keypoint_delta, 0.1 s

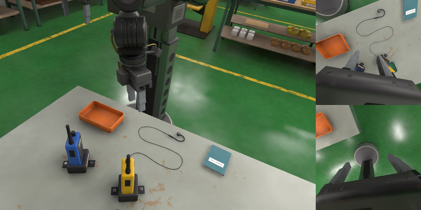R -301 317 900, 0 100 0, -85 0 53, 110. L -20 403 487, 11 99 -5, 52 -10 -85, 51. Camera 599, 7 64 76, 99 -11 0

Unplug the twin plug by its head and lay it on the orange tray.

R500500500 L487516491486494493544496469
